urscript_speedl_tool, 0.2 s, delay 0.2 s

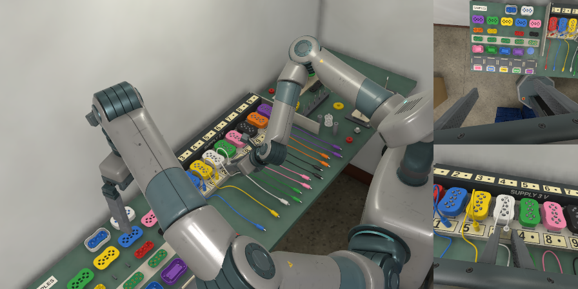R -28 1222 1121, -53 71 47, 66 0 75, 24. L -197 742 589, 0 100 0, 48 0 88, 128. Base. Camera 1264, -5 70 71, 100 7 0

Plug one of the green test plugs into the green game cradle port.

speedl(in_tool([-0.044, 0.008, -0.122, -0.01, -0.74, -0.01]), a=5) # right
rq_move(206) # right
speedl(in_tool([-0.002, 0.001, -0.001, 0.00, 0.00, 0.00]), a=5) # left
rq_move(0) # left
set_base([0.000, 0.000, 0.00])
